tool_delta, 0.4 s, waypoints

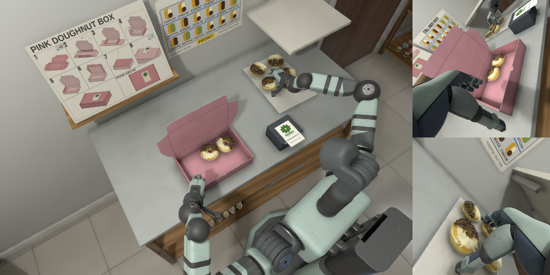R 259 1110 945, -8 95 30, -28 -31 91, 81, tips 12 -12 102, 17 89 104, 3 92 104, -11 92 101. L -85 1024 365, 1 98 18, -8 18 -98, 79, tips 13 7 104, 18 -84 106, 3 -85 106, -11 -86 102. Base. Camera 1987, -6 86 50, 100 7 0

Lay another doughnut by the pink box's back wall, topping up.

R501506512505500501500t500495497i500509495m500505497r500505497 L500500500500500500499t500500500i500498500m500500500r500500500 B500500500
